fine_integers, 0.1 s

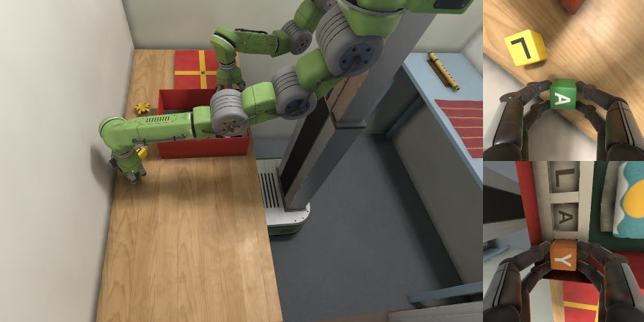R 271 -104 111, -16 0 -99, 99 -1 -16, 37, tips 18 -26 146, 18 27 147, -18 27 147, -18 -26 146. L 647 178 38, 10 -10 -99, -63 76 -14, 34, tips 18 25 146, 18 -25 146, -18 -25 146, -18 25 146. Base. Camera 398 689 894, -14 -52 -84, -99 11 10
27055,-10417,11062,-21446,-21292,1770,3698,1841,-2561,14638,1842,2738,14683,-1842,2701,14653,-1842,-2589,14642,64709,17765,3789,-10501,28955,-1957,3439,1842,2501,14626,1842,-2538,14606,-1842,-2526,14599,-1842,2535,14614,0,0,0

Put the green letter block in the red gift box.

27062,-10381,11125,-21454,-21295,1755,3952,1841,-2761,14638,1842,2938,14684,-1842,2901,14653,-1842,-2689,14642,64407,17789,4797,-10380,29015,-1958,1939,1842,740,13983,1842,-45,13711,-1842,-184,13763,-1842,169,13758,-6,20,1
